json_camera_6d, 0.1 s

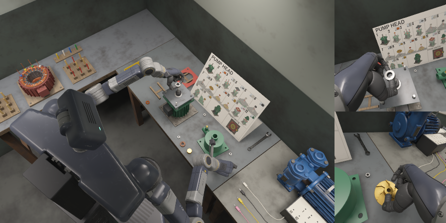R 296 278 1495, 11 20 97, 97 20 -15, 23, tips 16 21 106, 17 73 108, 6 44 74, -9 40 66, -21 39 59. L 58 -133 1513, 30 70 65, -70 62 -34, 12, tips 18 -27 106, 18 -64 108, 6 -45 63, -10 -43 56, -22 -42 51. Base. Camera 1466, -3 -52 -86
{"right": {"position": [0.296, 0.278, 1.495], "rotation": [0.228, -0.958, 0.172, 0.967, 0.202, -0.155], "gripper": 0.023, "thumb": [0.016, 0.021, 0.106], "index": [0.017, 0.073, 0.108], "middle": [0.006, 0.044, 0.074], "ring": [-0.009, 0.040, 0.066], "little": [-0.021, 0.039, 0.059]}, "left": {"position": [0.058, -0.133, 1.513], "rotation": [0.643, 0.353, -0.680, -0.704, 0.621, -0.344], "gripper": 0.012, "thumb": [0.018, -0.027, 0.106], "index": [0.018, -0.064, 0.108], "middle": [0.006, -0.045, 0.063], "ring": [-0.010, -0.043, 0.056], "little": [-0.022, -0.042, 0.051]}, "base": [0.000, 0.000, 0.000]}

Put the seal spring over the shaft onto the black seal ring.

{"right": {"position": [0.296, 0.278, 1.495], "rotation": [0.228, -0.958, 0.173, 0.967, 0.202, -0.154], "gripper": 0.023, "thumb": [0.016, 0.021, 0.106], "index": [0.017, 0.073, 0.107], "middle": [0.006, 0.044, 0.074], "ring": [-0.010, 0.040, 0.066], "little": [-0.021, 0.039, 0.059]}, "left": {"position": [0.057, -0.132, 1.513], "rotation": [0.644, 0.352, -0.679, -0.704, 0.621, -0.345], "gripper": 0.009, "thumb": [0.017, -0.029, 0.106], "index": [0.019, -0.059, 0.106], "middle": [0.006, -0.045, 0.063], "ring": [-0.010, -0.043, 0.057], "little": [-0.022, -0.042, 0.052]}, "base": [0.000, 0.000, 0.000]}
